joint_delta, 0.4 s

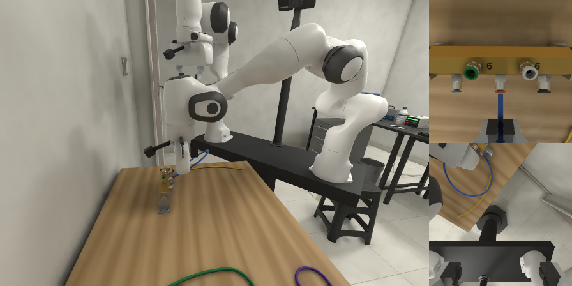R joints 21 -10 6 115 1 75 26, 512 -130 371, 0 0 -100, 0 -100 0, 80. L joints 7 45 29 84 -24 57 -176, 689 16 89, 0 0 -100, -61 -79 0, 5. Camera 1062 452 393, -73 -59 -35, -64 77 4

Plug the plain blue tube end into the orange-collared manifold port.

L512522495468496508499495
